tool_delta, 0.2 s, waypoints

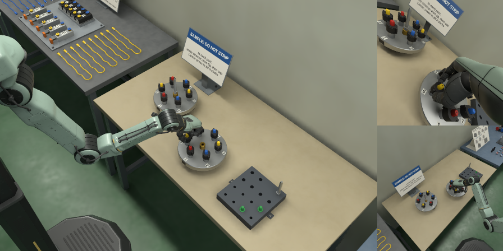R -10 1351 1108, -1 100 1, 69 0 72, 13, tips 21 34 148, 22 80 150, 8 54 76, -13 51 68. Base. Camera 2328, 0 75 66, 100 0 0

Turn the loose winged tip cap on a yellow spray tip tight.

R498500499499499525487t502526491i504472490m500499500r500500500 B500500500
